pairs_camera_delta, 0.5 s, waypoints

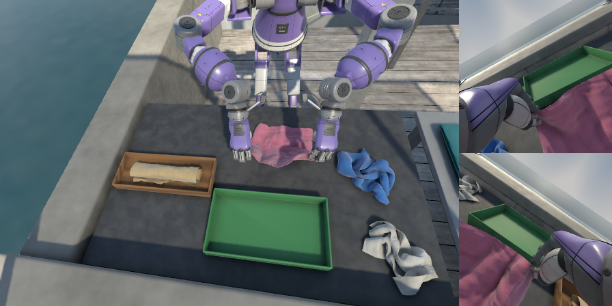R 61 8 836, 17 59 79, -7 81 -59, 0, tips 16 45 122, 22 56 125, 4 54 124, -12 51 122. L 281 9 810, -3 58 81, 8 -81 59, 0, tips 13 -42 125, 22 -50 126, 4 -50 125, -13 -47 122. Base. Camera 1647, -11 -52 -85

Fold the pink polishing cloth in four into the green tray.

R: position x=+2 y=-7 z=+7 rotation rx=-1.8 ry=+0.2 rz=+0.1 thumb thumb_x=+2 thumb_y=+15 thumb_z=-7 index index_x=-1 index_y=-12 index_z=-5 middle middle_x=+0 middle_y=-4 middle_z=-2 | L: position x=+2 y=-7 z=+6 rotation rx=-1.5 ry=-0.3 rz=+0.3 thumb thumb_x=+4 thumb_y=-26 thumb_z=-11 index index_x=-3 index_y=+15 index_z=-7 middle middle_x=+0 middle_y=+7 middle_z=-4 | base forward=+0 left=+0 turn_left=+0.0
